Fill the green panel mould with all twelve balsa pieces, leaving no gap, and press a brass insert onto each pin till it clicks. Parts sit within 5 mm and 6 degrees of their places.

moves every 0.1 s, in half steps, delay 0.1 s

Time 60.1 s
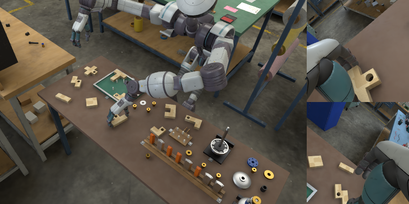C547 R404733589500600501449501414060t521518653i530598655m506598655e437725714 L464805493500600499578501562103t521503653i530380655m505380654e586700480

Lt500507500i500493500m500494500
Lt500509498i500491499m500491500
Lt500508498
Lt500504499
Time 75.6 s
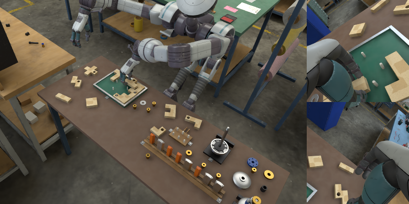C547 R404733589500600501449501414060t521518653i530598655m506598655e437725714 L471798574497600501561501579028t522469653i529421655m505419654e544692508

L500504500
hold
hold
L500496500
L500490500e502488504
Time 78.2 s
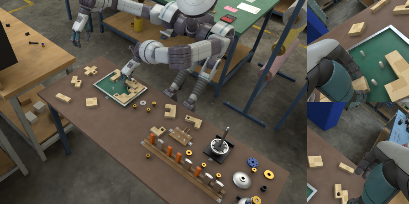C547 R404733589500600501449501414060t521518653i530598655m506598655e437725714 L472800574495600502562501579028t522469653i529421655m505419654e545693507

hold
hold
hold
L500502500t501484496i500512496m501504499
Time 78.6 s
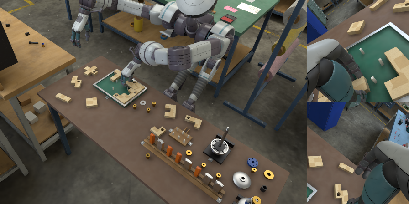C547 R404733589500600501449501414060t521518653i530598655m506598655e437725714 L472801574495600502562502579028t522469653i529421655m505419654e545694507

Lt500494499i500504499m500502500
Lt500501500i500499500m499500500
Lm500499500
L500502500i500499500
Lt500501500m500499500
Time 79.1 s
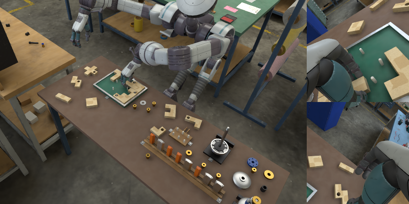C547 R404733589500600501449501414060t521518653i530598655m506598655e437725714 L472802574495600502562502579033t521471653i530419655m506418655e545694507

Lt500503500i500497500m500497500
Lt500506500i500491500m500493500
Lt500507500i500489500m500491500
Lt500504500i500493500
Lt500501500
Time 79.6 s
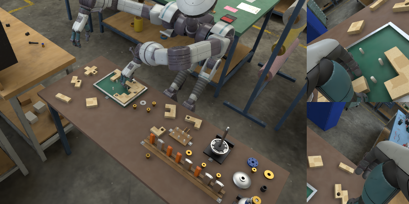C547 R404733589500600501449501414060t521518653i530598655m506598655e437725714 L472802574495600502562502579048t521477653i530409655m505409655e544694507

Lt500499500
R498502496 L500494500
R495506489500498500500 L500486500
R490514476 L501474497
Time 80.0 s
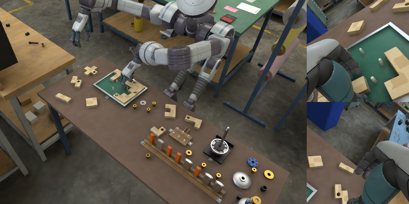C547 R403733588500600501449501414060t521518653i530598655m506598655e437725713 L472801574494600502562502579049t521477653i530408655m505408655e545694507

R483524459 L502462495e514468498
R476538443 L511454485500502500500
R469550429500498500500 L525452466499506498500
R465558419 L541456447499508498500
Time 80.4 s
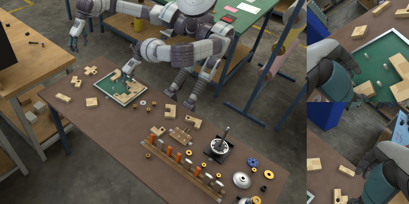C547 R399740578501600501450501413060t521518653i530598655m506598655e433728704 L474792571495600502563502578049t521477653i530408655m505408655e551687504

R462562414501498502500 L552456427499510498500e595460446
R462566414499498503500 L561460417498512496500e610460442
R463570416499498503500 L564462413498512496500e621466442
R465572419498498501500 L566468414498512496500e625474446
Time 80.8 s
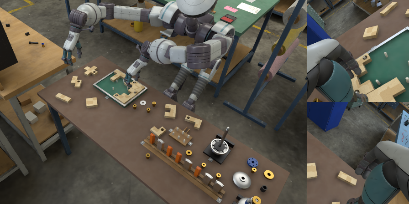C547 R391753561501600501452501413060t521518653i530598655m506598655e428735689 L486784555497600501569502572049t521477653i530408655m505408655e571680493

R466576423 L566474412498512496500e629480451
R465578426499498503500 L563482416498510496500e625488457
R467584429 L557490423499510498500e616498465
R470588432499498503500 L547496435499508498500e595502474
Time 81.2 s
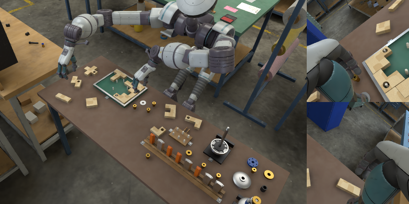C547 R385769546501600501453502412060t521518653i530598655m506598655e427741675 L498780538498600500574501567049t521477653i530408655m505408655e596678484

R471590440 L538506450499508498500e578518474
R476592452498498501500 L525512466e551536477
R480590463 L514516481499502498500e528544480
R487576473 L505512491e510532487
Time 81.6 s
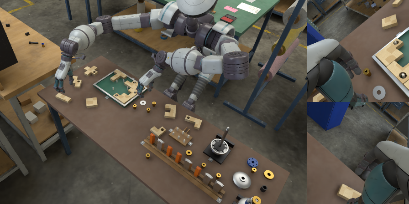C547 R380787535501600501454501411060t521518653i530598655m506598655e427748666 L504782530499600500577501564049t521477653i530408655m505408655e608683480

R492564486501500502500
R497544493
R499532498
R500516500
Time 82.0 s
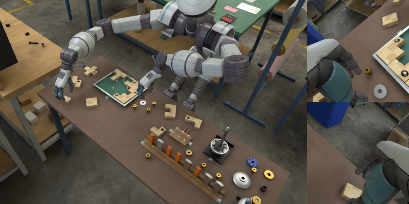C547 R379797533501600501454502411060t521518653i530598655m506598655e428752663 L505783530499600500577501564049t521477653i530408655m505408655e609685479

hold
R500502500
hold
hold
R503512501t500502500i500498500m500498500
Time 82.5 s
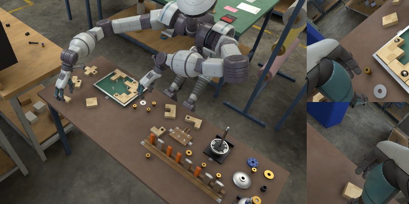C547 R379798533500600501454501411060t521518653i530598655m506598655e428752663 L505783530499600500577501564049t521477653i530408655m505408655e609685479

R503524503500498500500t500505500i500495500m500495500
R503534503i500495500m500495500
R503532501t500504500i500495500m500495500
R502526499499500498500t500504500i500495500m500495500
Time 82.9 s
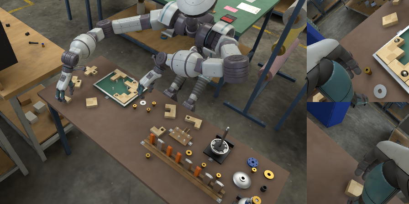C547 R380804534500600501455501411050t521523653i530593655m506592655e429754664 L505783530499600500577501564049t521477653i530408655m505408655e609685479

R500518500i500495500m500495500
Rt500503500i500495500m500495500
R500504500t500504500i500495500m500495500
Rt500504500i500495500m500495500
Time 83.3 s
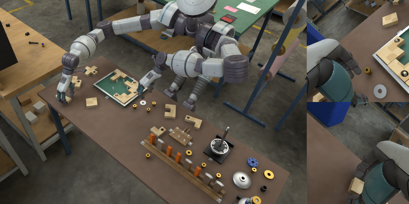C547 R380806534501600501455501411039t522526653i530586655m506586655e429755664 L505783530499600500577501564049t521477653i530408655m505408655e609685479

Rt500504500i500495500m500495500
Rt500504500i500495500m500495500
Rt500504500i500495500m500495500
Rt499500500i500499500m500499500
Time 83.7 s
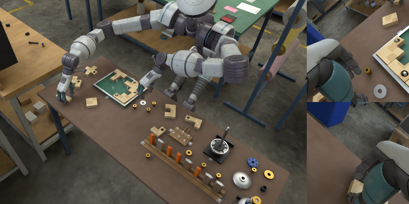C547 R380806534501600501455501411031t522529653i530581655m506581655e429755664 L505783530499600500577501564049t521477653i530408655m505408655e609685479

Rt500508498i500495498m500498498
Rt501517496i500491497m500495498
R500494500t502522494i500487496m500493497
R500484500
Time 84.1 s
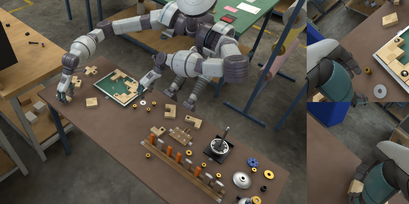C547 R380806534501600501455501411029t522531653i530580654m506581654e429755664 L505783530499600500577501564049t521477653i530408655m505408655e609685479

R503466503500502500500i500487496m500492497
R510448509500508500500
R522434521500522500500t501520495
R539434536500538500500
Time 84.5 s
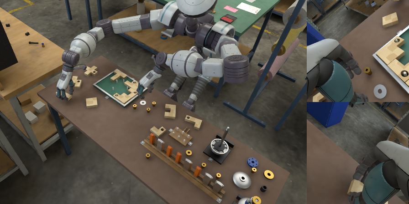C547 R382797535501600501449501414028t522532653i530580654m506581654e428752667 L504783530500600500577501564049t521477653i530408655m505408655e609685479

R555444551500550500500
R563456558500558500500
R564466560502562499500
R564476560502564499500
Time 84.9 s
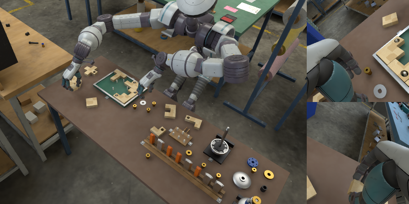C547 R393787546501600500420500439028t522531653i530580654m506581654e428748677 L505783530499600500577501564049t521477653i530408655m505408655e609685479

R566482560502562499500
R566488561504562498500
R566490561504564498500
R566494561504564498500e497500488
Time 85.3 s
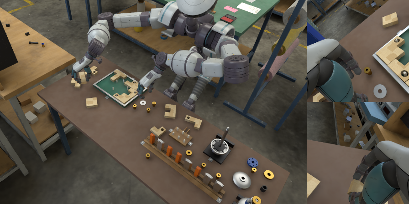C547 R406783559500600499402500479028t522531653i530580654m506581654e429748680 L505783530499600500577501564049t521477653i530408655m505408655e609685479

R566498560504564498500e495490487
R566504560504562498500e492472486
R559506554504556498500e490454487
R549510545504546498500e488436492
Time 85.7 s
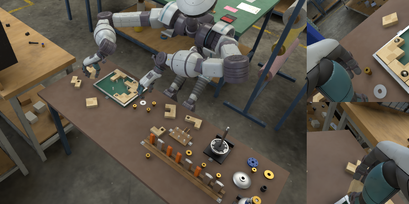C547 R419783571499600499402500521028t522531653i530580654m506581654e427743679 L505783530500600500577501564049t521477653i530408655m505408655e609685479

R539510536503538497500e489422489
R533512532503534497500e491418489
R536516535503536497500e494420485
R543526541503542497500e496428480
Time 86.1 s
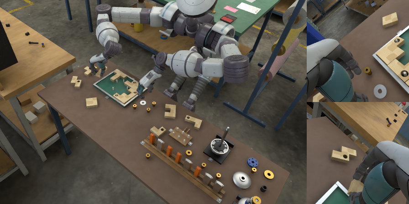C547 R426786578499600499411500545028t522531653i530580654m506581654e426728677 L505783530500600500577501564049t521477653i530408655m505408655e609685479

R540536540503540497500e498454484
R533542532504532498500e498480484
R519540520504520498500e498494486
R510532509501510497500e499494492
